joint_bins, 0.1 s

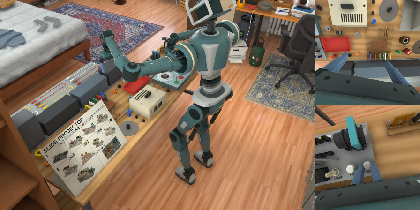R joints 66 38 -87 92 -125 64 45, 541 -150 42, 35 10 -93, 27 -96 0, 21. L joints 129 81 -114 98 98 -103 16, 391 467 301, 0 0 -100, 1 100 0, 110. Torso joints 447. Base. Camera -797 1195 1201, 55 -51 -67, -69 -73 -1

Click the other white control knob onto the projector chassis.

128 128 128 128 128 128 128 83 128 128 128 128 128 128 128 255 128 128 128 128
